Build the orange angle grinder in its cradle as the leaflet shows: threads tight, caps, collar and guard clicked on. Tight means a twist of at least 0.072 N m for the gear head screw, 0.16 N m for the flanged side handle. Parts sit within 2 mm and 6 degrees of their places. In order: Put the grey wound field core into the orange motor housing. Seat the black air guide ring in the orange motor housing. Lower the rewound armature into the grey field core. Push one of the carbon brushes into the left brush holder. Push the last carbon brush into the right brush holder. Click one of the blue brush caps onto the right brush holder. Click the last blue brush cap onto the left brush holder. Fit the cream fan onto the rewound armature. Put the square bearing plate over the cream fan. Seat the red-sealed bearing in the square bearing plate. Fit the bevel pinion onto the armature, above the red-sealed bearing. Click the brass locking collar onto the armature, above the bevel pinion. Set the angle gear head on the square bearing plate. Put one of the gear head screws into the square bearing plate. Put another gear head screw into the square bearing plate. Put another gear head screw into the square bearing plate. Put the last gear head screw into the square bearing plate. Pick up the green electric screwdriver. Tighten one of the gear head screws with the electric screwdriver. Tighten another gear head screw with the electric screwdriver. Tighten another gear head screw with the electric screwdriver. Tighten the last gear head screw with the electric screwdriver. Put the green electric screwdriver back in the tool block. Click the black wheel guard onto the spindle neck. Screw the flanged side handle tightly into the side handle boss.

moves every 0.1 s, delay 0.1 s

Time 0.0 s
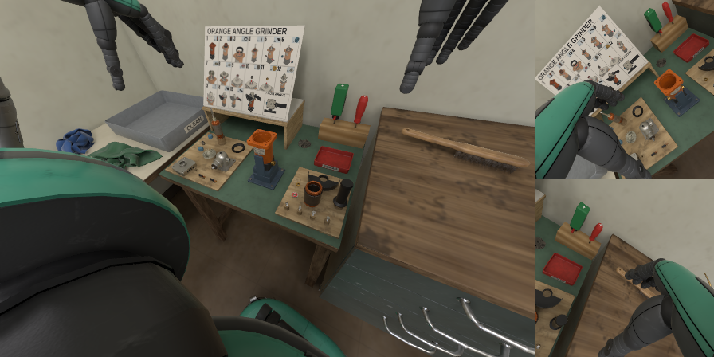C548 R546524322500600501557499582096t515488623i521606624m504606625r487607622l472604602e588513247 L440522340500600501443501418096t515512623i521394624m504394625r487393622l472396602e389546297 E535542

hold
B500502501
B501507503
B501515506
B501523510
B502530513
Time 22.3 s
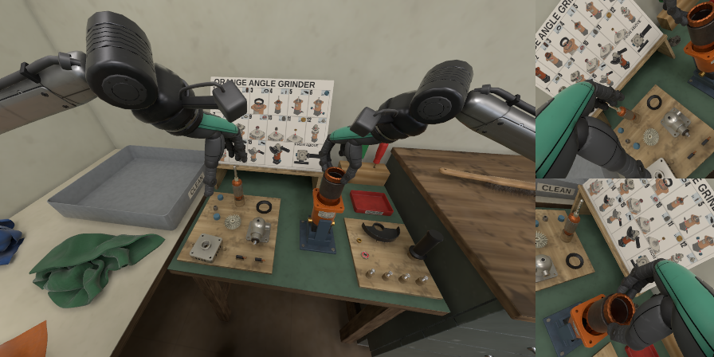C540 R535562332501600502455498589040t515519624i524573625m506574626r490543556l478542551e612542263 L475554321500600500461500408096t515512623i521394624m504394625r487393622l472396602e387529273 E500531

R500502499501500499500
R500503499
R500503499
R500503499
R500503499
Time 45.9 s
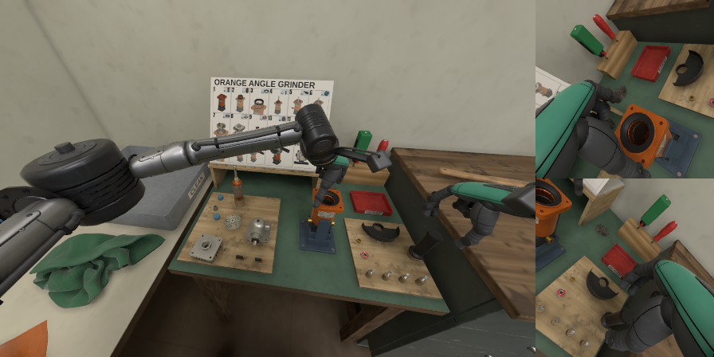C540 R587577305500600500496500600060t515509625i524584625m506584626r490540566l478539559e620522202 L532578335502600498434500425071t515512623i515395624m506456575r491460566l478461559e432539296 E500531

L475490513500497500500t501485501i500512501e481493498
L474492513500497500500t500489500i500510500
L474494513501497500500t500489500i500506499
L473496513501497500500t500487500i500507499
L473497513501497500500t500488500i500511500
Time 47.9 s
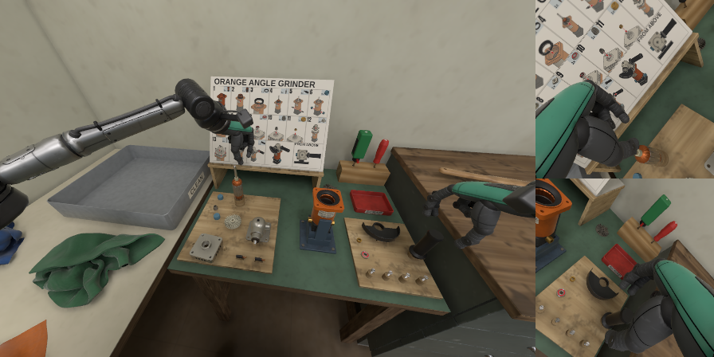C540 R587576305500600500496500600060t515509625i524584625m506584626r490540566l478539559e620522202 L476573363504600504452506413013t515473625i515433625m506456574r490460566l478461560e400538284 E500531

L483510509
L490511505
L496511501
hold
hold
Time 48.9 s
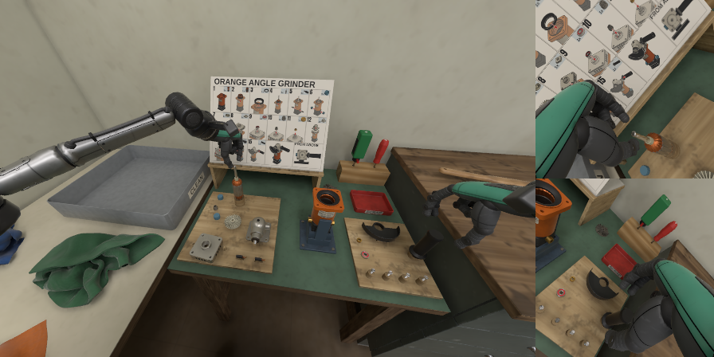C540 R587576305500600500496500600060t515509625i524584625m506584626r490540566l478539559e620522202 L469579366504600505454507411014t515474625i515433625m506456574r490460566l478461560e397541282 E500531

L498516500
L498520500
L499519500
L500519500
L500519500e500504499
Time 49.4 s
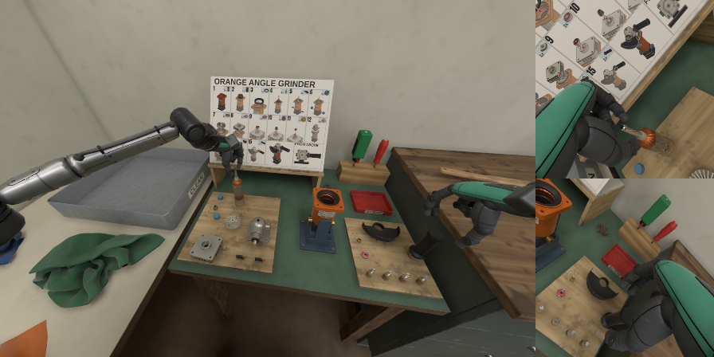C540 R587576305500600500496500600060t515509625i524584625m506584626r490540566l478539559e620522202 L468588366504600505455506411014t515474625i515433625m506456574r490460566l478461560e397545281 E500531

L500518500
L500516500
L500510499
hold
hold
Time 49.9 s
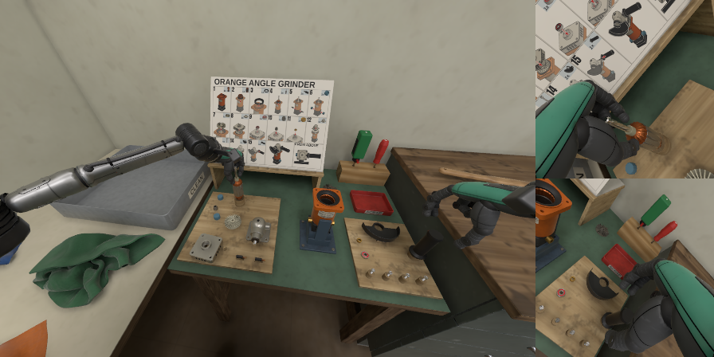C540 R587576305500600500496500600060t515509625i524584625m506584626r490540566l478539559e620522202 L468596366504600505455506411014t515474625i515433625m506456574r490460566l478461560e397547281 E500531

Lt500495500i500502500
L500500500t500493500i500504500
Li500504500
Lt500494500i500505500
Lt500495499i500505500
Lt500494499i500505500
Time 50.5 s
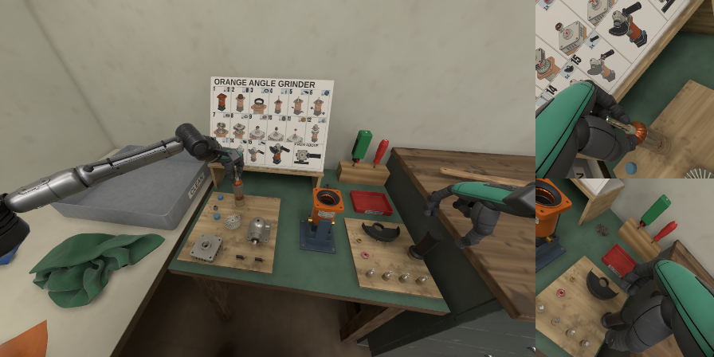C540 R587576305500600500496500600060t515509625i524584625m506584626r490540566l478539559e620522202 L468596367504600505455506411004t515466625i515438625m506456574r490460566l478461560e397547281 E500531

Lt500495500
Lt501496499i501505499
Lt501487495i502513495m500500497r500499498l501499498
Lt503480491i504521491r500500497
Lt503478491i504522491m500500497r500500497l501500497
Lt503478491m500500497r500500497l501500498
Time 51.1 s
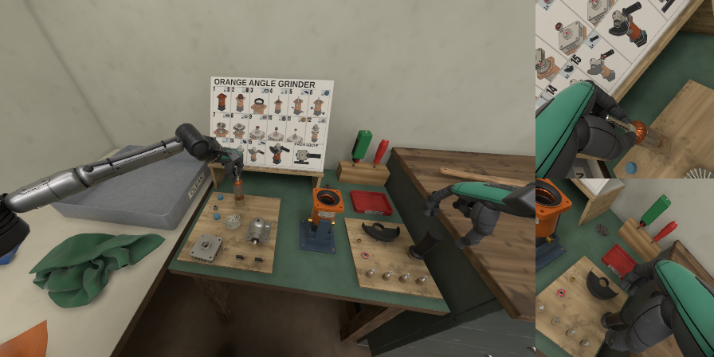C540 R587576305500600500496500600060t515509625i524584625m506584626r490540566l478539559e620522202 L468596366504600505455506411000t515463624i516441625m506456572r490460564l479460558e397547281 E500531

Lm500500497r500500497l500500498
Lm500500497r500500497l500500498
Lm500500497r500500497l500500498
L500498500
L500489500m500500497r500499497l500499498
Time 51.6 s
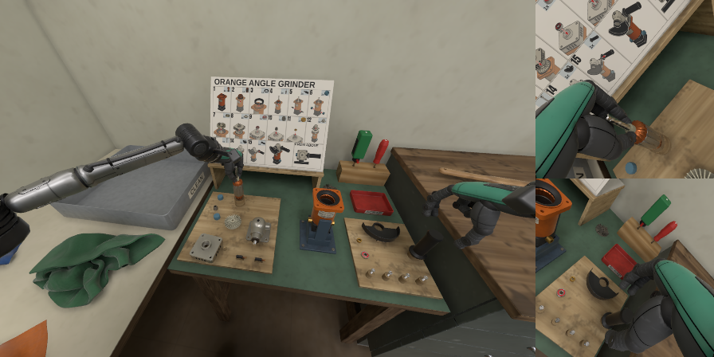C540 R587576305500600500496500600060t515509625i524584625m506584626r490540566l478539559e620522202 L468596366504600505455506411000t515463624i516442625m507456567r490460560l479460554e397547281 E500531

L500478500
L501469499m500500497l500499498
L504465498
L511464494500502500500m500499498r500499499l500499499
L519464490500504500500
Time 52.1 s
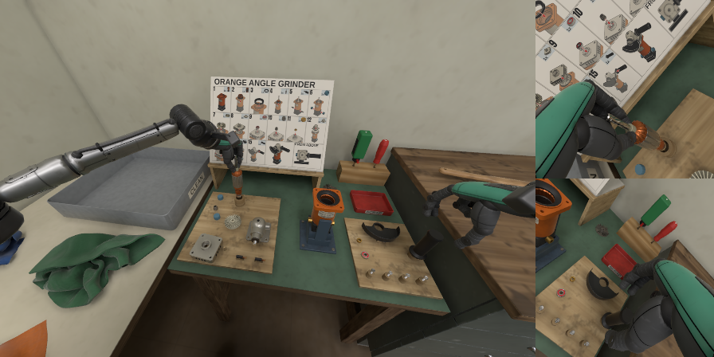C540 R587576305500600500496500600060t515509625i524584625m506584626r490540566l478539559e620522202 L469583366504600505455507411000t515463624i516442625m507456564r490459557l478459552e397544281 E500531

L527465486500504500500e509484508
L534467483499504500500r499499499e512484509
L538469480499504500500e515486510
L539471479500505500500e518487511
L540473479500505500500e520488511
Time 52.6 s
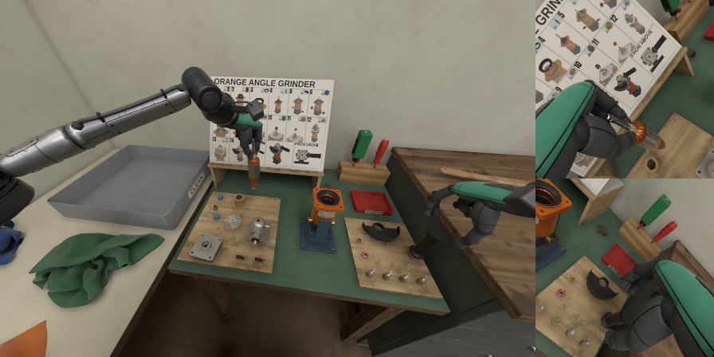C540 R587576305500600500496500600060t515509625i524584625m506584626r490540566l478539559e620522202 L486566357504600504448506415000t515463624i516442625m507455563r490458556l478458551e403536286 E500531

L541474479500504499500e523488511
L541476479500504499500e524487510
L542477479500505500500e527486510
L542479478499505500500e530488510
L542479478499505499500e529488508
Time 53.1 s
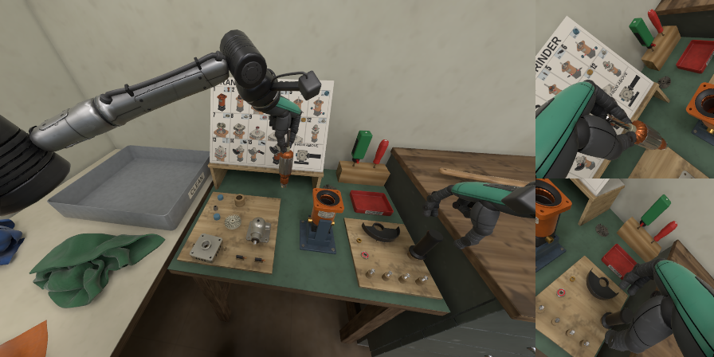C540 R587577305500600500496500600060t515509625i524584625m506584626r490540566l478539559e620522202 L511553345505600503440506420000t515463624i516442625m507455563r489458556l478458551e418528293 E500531

L542482478500504499500e529487506
L542485478500504500500
L538490480500504500500
L532496483500504499500
L520503489
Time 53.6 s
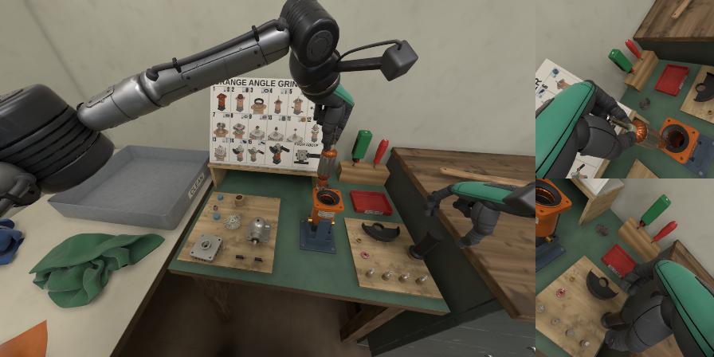C540 R587576305500600500496500600060t515509625i524584625m506584626r490540566l478539559e620522202 L530547336506600502434506425000t515463624i516442625m507455563r489458556l478458551e431524295 E500531

L509508495
L502507498
hold
hold
hold
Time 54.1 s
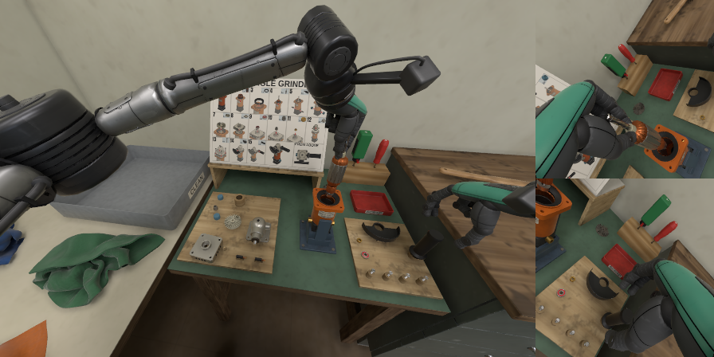C540 R587576305500600500496500600060t515509625i524584625m506584626r490540566l478539559e620522202 L535550333507600502433506426000t515463624i516442625m507455563r489458556l478458551e435525295 E500531

L499499499500500499500
L497502499500500498500
L497507500
L498512500
L500517500
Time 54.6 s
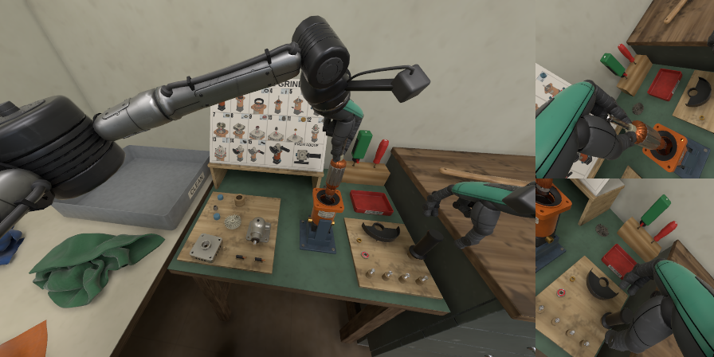C540 R587576305500600500496500600060t515509625i524584625m506584626r490540566l478539559e620522202 L534552333508600502433507426000t515463624i516442625m507455563r489458556l478458551e434527295 E500531

L500521499
L500522499e495509500
L500523499e495508500
L499520500
L499516500
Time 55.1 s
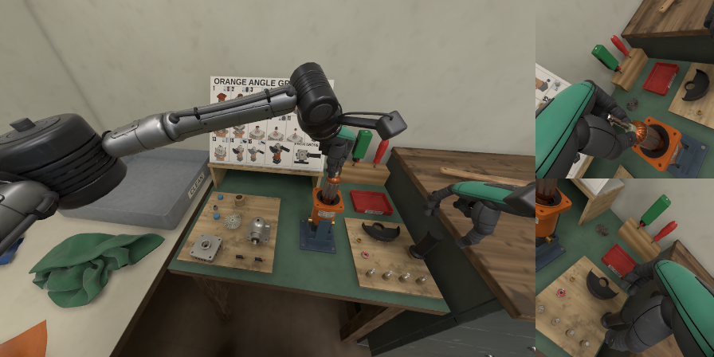C540 R587576305500600500496500600060t515509625i524584625m506584626r490540566l478539559e620521202 L534565333508600502433507426000t515463624i516442625m507455563r489458556l478458551e432531296 E500531

L500508499
L500502499
hold
hold
hold
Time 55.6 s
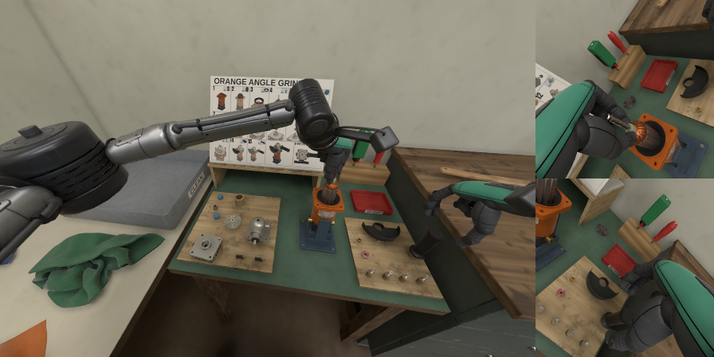C540 R587576305500600500496500600060t515509625i524584625m506584626r490540566l478539559e620522202 L534568333508600502433507426000t515463624i516442625m507455563r489458556l478458551e431534296 E500531

hold
hold
hold
L500499499501500499500
L500501499
L500503500
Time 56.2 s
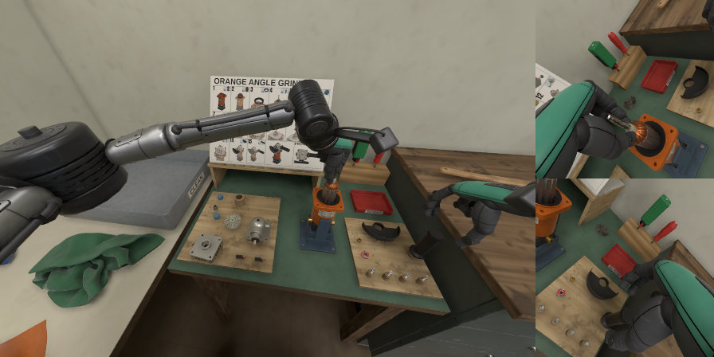C540 R587576305500600500496500600060t515509625i524584625m506584626r490540566l478539559e620522202 L534568333509600503433508426000t515463624i516442625m507455563r489458556l478458551e431534296 E500531

L500504500
L500504499500500499500
L500504499
L500504499
L500504500
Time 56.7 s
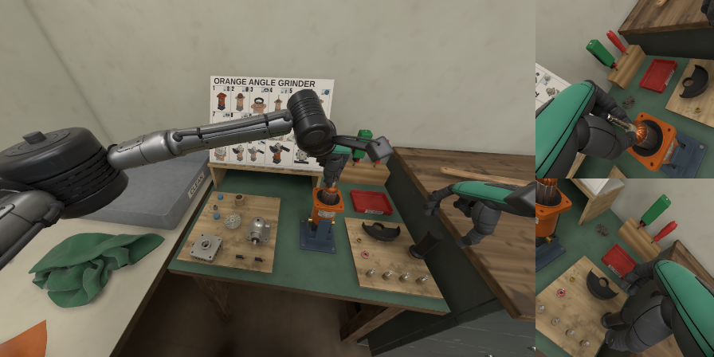C540 R587576305500600500496500600060t515509625i524584625m506584626r490540566l478539559e620522202 L534571333510599503434509426000t515463624i516442625m507455563r489458556l478458551e430536296 E500531

L500504500
L499504500
L499504499
L500504499
L500504499
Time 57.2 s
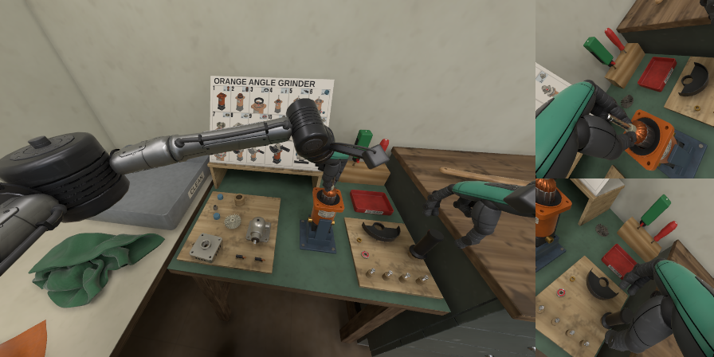C540 R587576305500600500496500600060t515509625i524584625m506584626r490540566l478539559e620522202 L534575333510599503434509426000t515463624i516442625m507455563r489458556l478458551e430537295 E500531

L500504500
L500504500
L500504500
L500504499
L500503499
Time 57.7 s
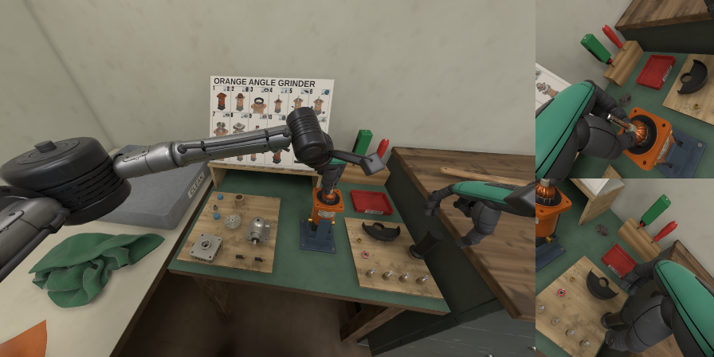C540 R587576305500600500496500600060t515509625i524584625m506584626r490540566l478539559e620522202 L534578333510599503434509426000t515463624i516442625m507455563r489458556l478458551e430539295 E500531

L499503499t504478491i504521491r500499500
L499504500
L500504500
L500504499
L500504499t505479492i499522490
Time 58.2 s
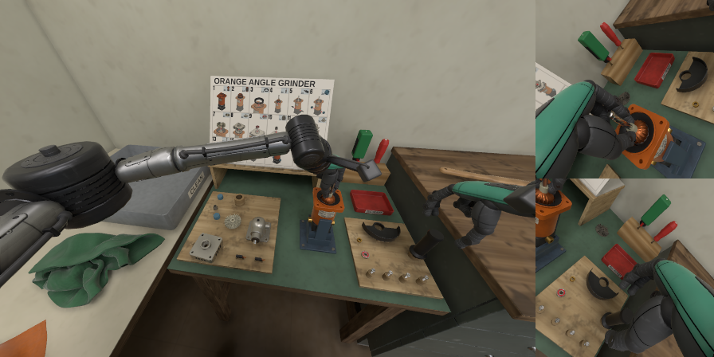C540 R587576305500600500496500600060t515509625i524584625m506584626r490540566l478539559e620521202 L534581333510599503434509426000t514462624i521442626m507455563r490457556l478458551e430540295 E500531

L500504499
L500504500t508479492
L500503500
L500502499
L500501499e500498500
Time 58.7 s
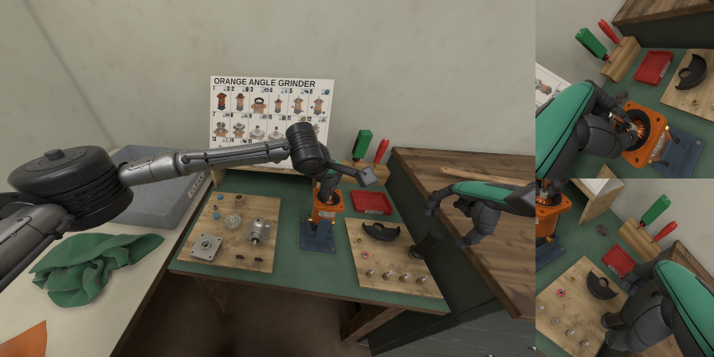C540 R587576305500600500496500600060t515509625i524584625m506584626r490540566l478539559e620522202 L534583333510599503434509426000t518463624i516442625m507455563r490457556l478458551e430542295 E500531

L500501499t501479491i503521491e500497500
hold
hold
hold
L500499500t500489496i502511496
Lt500501500i500501500
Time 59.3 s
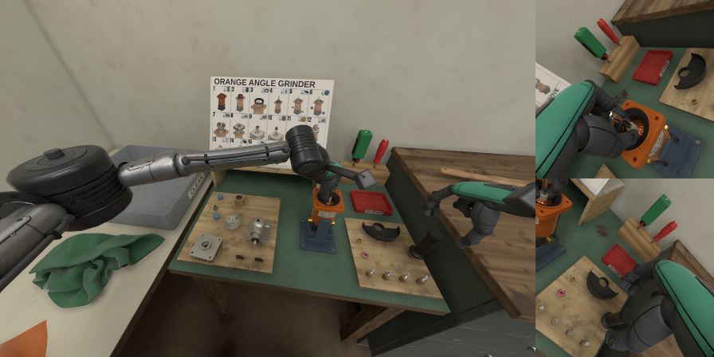C540 R587576305500600500496500600060t515509625i524584625m506584626r490540566l478539559e620522202 L534584333510599503434509426000t519462624i516442625m507455563r490457556l478458551e430542295 E500531

Li500499500
L500500499t500501500i500499500
L500500499t500502500i500498500
Lt500503500i499498500
Li499497500
Lt500504500
Li500496500
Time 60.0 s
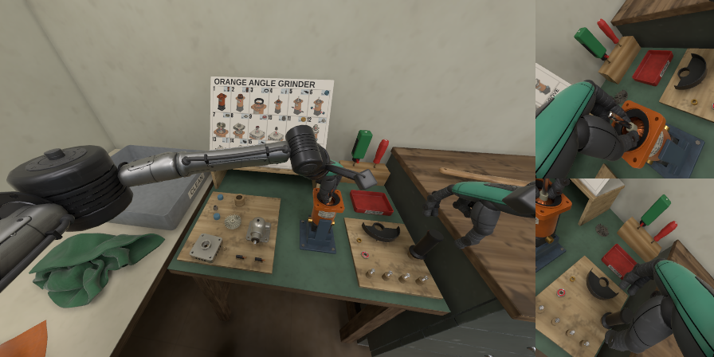C540 R587576305500600500496500600060t515509625i524584625m506584626r490540566l478539559e620522202 L534584333510599503434509426002t519464624i515439625m507455563r490457556l478458551e430542295 E500531

Lt501505501
Lt501506501i499496500
hold
L500492499t499513501i499491500m500499503r500500503l500500502
L500479499t498515502i499489501m500501507r500502506l501502505
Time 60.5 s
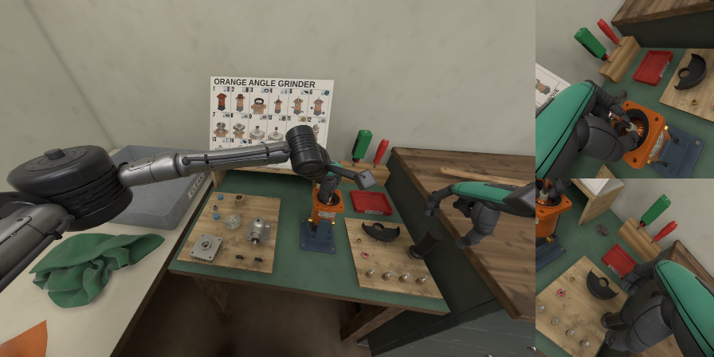C540 R587576305500600500496500600060t515509625i524584625m506584626r490540566l478539559e620522202 L534583333510599503434509426008t519468623i515435625m507455563r490457557l478458552e430541295 E500531

L499467499500501500500t496512501i499494501m500503506r500501504l500501503
L498460499500502500500t497502500i500502500m500501506r500503504l501502505
L492466497500509501500t498496500r500502504
L483481494501519502500m499499503
L476496492501527502500t500497500i500502500m499500502l500500502e474503495
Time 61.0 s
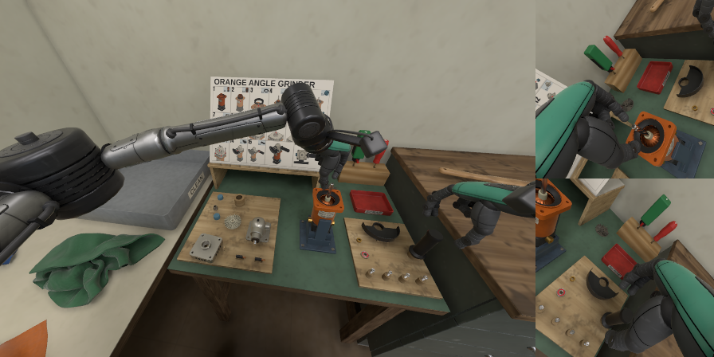C540 R587576305500600500496500600060t515509625i524584625m506584626r490540566l478539559e620522202 L532568332509600503427509433017t515476625i515432625m507456572r490460564l479461558e429536296 E500531

L472506492500530502500t500498500m500500502r500499502e473510493
L472513491500531501500m500500502e475516492
L472518490500532501500
L472521490500532501500t500495500i500504501
L473521491500532501500
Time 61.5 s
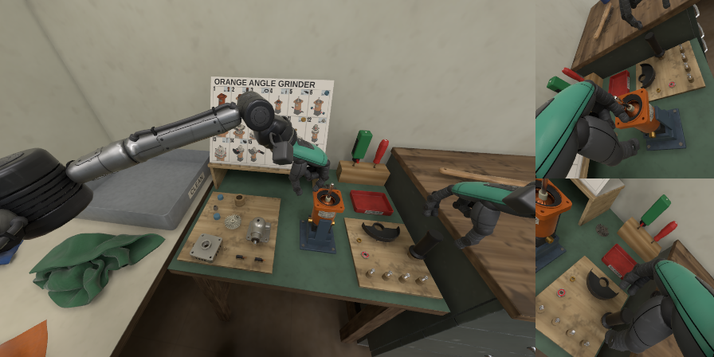C540 R587576305500600500496500600060t515509625i524584625m506584626r490540566l478539559e620522202 L516574327507600501401507487012t515472625i515433626m506456574r490460566l478461560e414544291 E500531

L473522491500532502500t500498500i500501500
L473523491500531502500t500499500i500503500
L474523491499531501500
L474524491499532501500i500502500e502509499
L474524491500532501500
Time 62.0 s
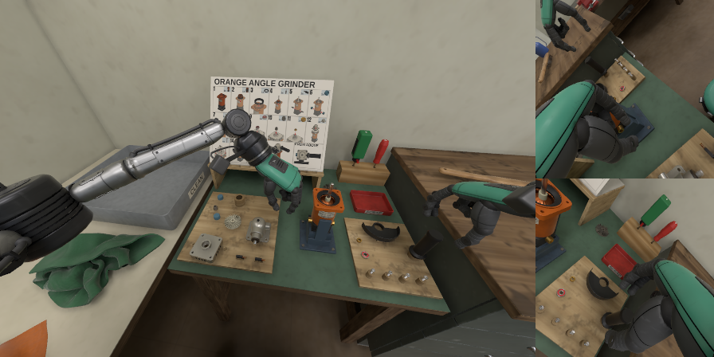C540 R587576305500600500496500600060t515509625i524584625m506584626r490540566l478539559e620522202 L503585322505600499408505538007t515469625i515438626m506456574r490459566l478461560e412550289 E500531

L475524492500531502500
L475524492499531502500
L476525492499531502500
L476526492499531501500
L476526492499532501500e508503502
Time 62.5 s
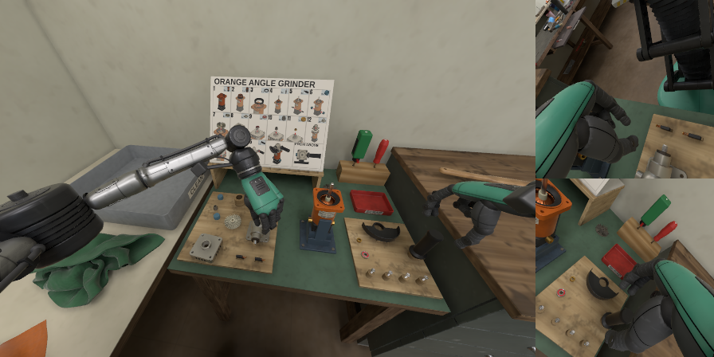C540 R587576305500600500496500600060t515509625i524584625m506584626r490540566l478539559e620522202 L490598318503600497443504582007t515469625i515438626m506456574r490459566l478461560e415554289 E500531

L477526492499532501500e507502502
L478526492499531501500e506498503
L480526493499529501500e506495503
L483523495499526501500e507492504
L488521495499520501500e507494504
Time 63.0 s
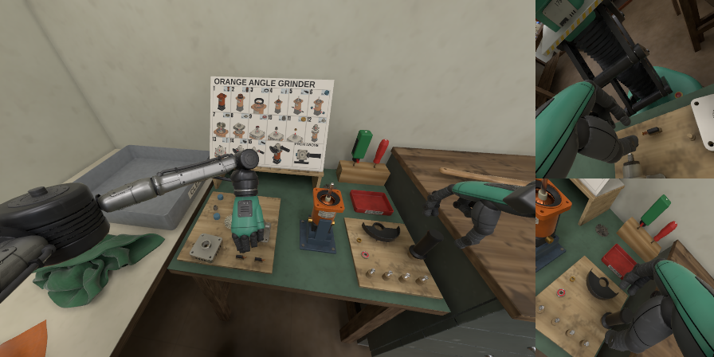C540 R587576305500600500496500600060t515509625i524584625m506584626r490540566l478539559e620522202 L477613313500600495501505600007t515469625i515438626m506456574r490459566l478461560e418554290 E500531

L493520497500512501500e505500502
L497515499500506500500
L499507500
hold
hold
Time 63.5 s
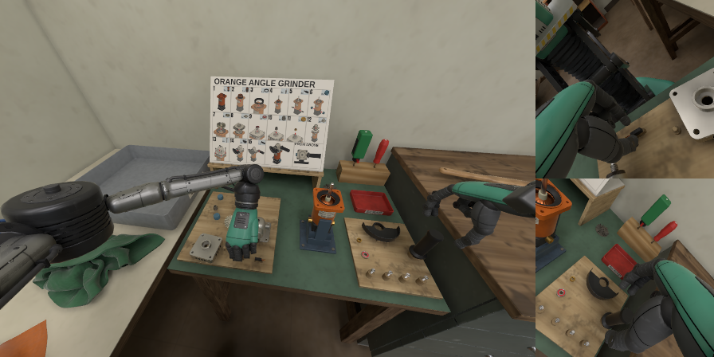C540 R587576305500600500496500600060t515509625i524584625m506584626r490540566l478539559e620522202 L475619313500600495513505599007t515469625i515438626m506456574r490459566l478461560e420554291 E500531

L500505499501500501500
L499511498
L499512499
L500510500
L500506500
hold
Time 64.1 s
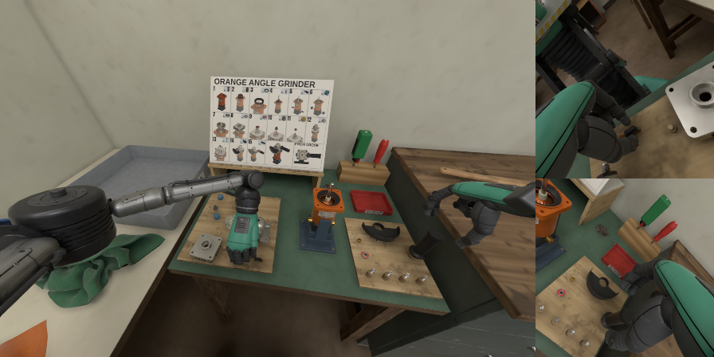C540 R587576305500600500496500600060t515509625i524584625m506584626r490540566l478539559e620522202 L475624312499600496513505599007t515469625i515438626m506456574r490459566l478461560e421556290 E500531

hold
Lt500494500i501507500
hold
Lt500494500i501507500
Lt500494499i501507499
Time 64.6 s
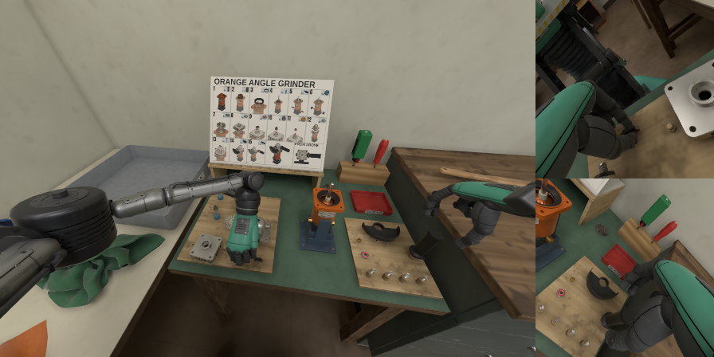C540 R587576305500600500496500600060t515509625i524584625m506584626r490540566l478539559e620522202 L475624312499600496513504599000t515464625i516444626m506456574r490459566l478461560e421556290 E500531

Lt500496499i501505499
Lt500495498i501506498m500500499r500500499l501500499
Lt501491497i502510496m500500497r500500497l501500498
Lt501488496i502513495l501500497
Lm500500497r500500497
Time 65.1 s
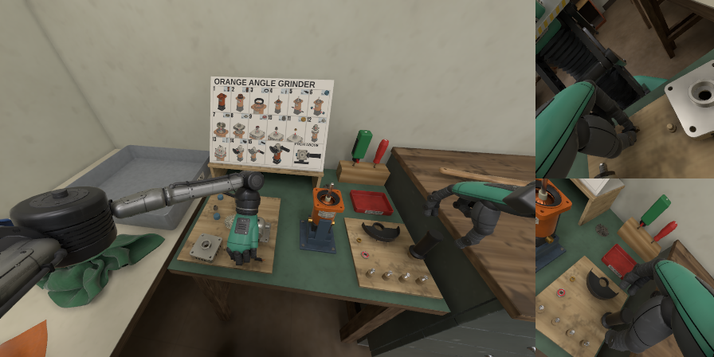C540 R587576305500600500496500600060t515509625i524584625m506584626r490540566l478539559e620522202 L475624312499600496513504599000t515462624i517446626m506456572r490460564l479461558e421556290 E500531

L500497500500499500500m500500497r500500497l501500497
L500491501501497500500m500500497r500500497
L500489501501492500500m500500497r500500497l500500498
L500494500501486500500t502488496m500500497r500499497l500500498
L499499499501481501500
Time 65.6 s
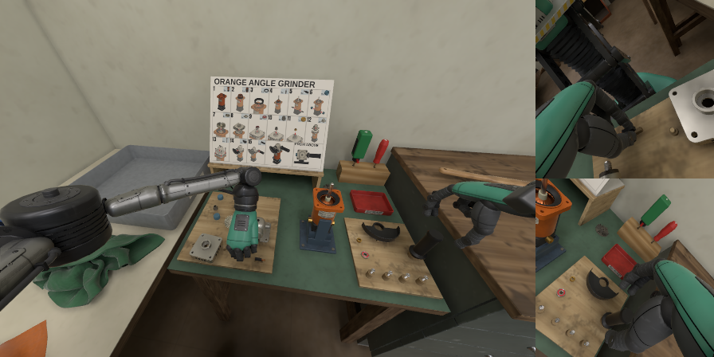C540 R587576305500600500496500600060t515509625i524584625m506584626r490540566l478539559e620522202 L475621313499600497504503600000t515462624i517446626m506456568r490460560l479461554e419556290 E500531

L499500500501476501500m500500497r500499497l500499498e483500494
L500500500501472500500
L500500500502470500500m500500497r500499498
L500500500502470500500m500499498l500499499
L499500500502470500500e475499486
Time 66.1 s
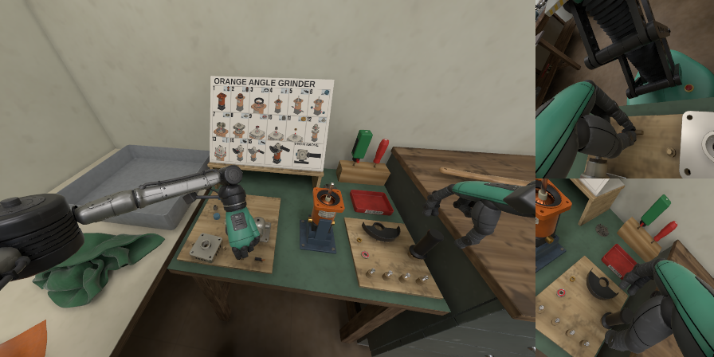C540 R587576305500600500496500600060t515509625i524584625m506584626r490540566l478539559e620522202 L475621313498600499457501590000t515462624i517446626m506456564r490458557l478460552e409556286 E500531

L499500500502469500500r499499499l500499499
L500500500502469499500
L500500499501470499500
L499500499501470499500
L499500500502469499500e477495481
